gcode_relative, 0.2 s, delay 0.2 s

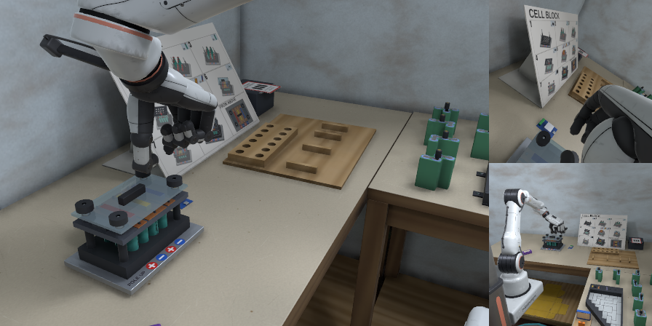R 672 7 138, 12 -1 -99, 19 -98 4, 16, tips 24 40 154, 24 93 156, 9 61 105, -14 57 94, -31 55 84. Base. Camera 173 497 469, 51 -74 -44, -83 -56 0

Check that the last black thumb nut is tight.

G91 G1 X-6.0 Y-0.9 Z-2.1 A-0.1 B0.1 C4.8 S15.6
